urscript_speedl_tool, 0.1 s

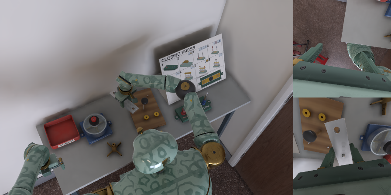R -63 1406 848, -1 100 0, -68 0 -73, 43. L -381 1328 436, 0 100 0, 91 0 42, 110. Base. Camera 1559, 3 85 53, 100 -3 0

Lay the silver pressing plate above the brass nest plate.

speedl(in_tool([0.176, -0.140, -0.118, -0.02, 0.02, -0.97]), a=5) # right
rq_move(178) # right
speedl(in_tool([0.000, 0.000, 0.000, 0.00, 0.00, 0.00]), a=5) # left
rq_move(0) # left
set_base([0.000, 0.000, 0.00])
